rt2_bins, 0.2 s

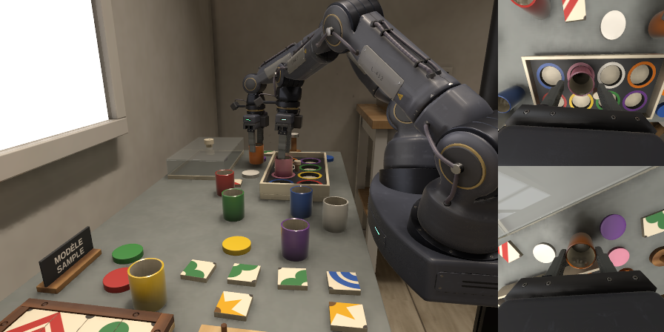R 514 -446 76, 0 0 -100, -28 -96 0, 55. L 399 -260 107, 8 0 -100, -11 -99 0, 66. Base. Camera 320 740 366, 18 -94 -29, -98 -18 -3

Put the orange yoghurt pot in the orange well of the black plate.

0 121 130 152 128 128 128 139 124 142 151 128 128 123 85 128 128 128
